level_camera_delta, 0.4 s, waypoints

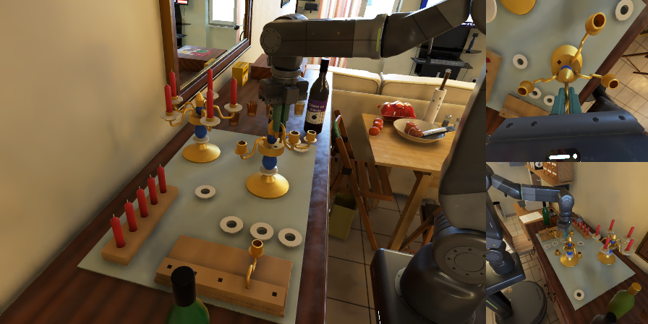R 108 344 708, 0 100 0, 93 0 37, 7. Base. Camera 563, 2 54 84, 100 -4 0

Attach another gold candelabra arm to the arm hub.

R500504499500499500493 B500500500
